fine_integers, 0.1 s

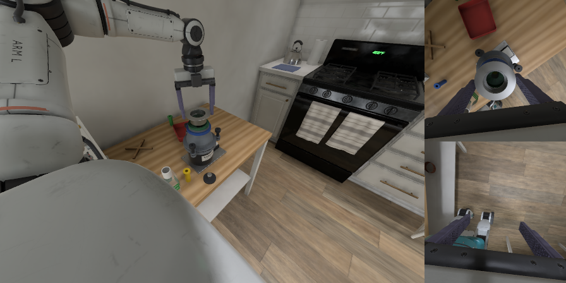R 312 -203 355, 0 0 -100, 0 -100 0, 128. L 443 454 269, 1 0 -100, 87 -50 1, 103. Base. Head 45 42. Camera 129 59 565, 53 52 -67, 71 -71 0
31219,-20294,35531,-31413,0,1,12800,44343,45373,26868,27143,15699,214,10330,0,0,0,7828,7321

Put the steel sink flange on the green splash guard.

31206,-20307,35532,-31409,0,0,12800,44343,45388,26768,27051,15648,116,9332,-11,0,0,7822,7323
